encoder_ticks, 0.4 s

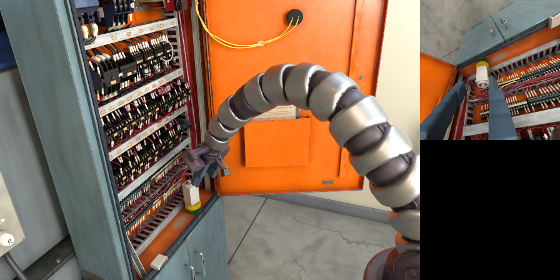R joints 19 16 3 19 -3 8 -4, 721 -268 182, 49 -16 -86, 32 95 1, 64. Torso joints 212. Camera 157 630 833, 44 -79 -42, -89 -45 -7
2259,2227,2087,2267,2017,2143,2003,64,212

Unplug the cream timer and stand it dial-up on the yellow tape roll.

2262,2212,2085,2280,2013,2145,2009,64,212
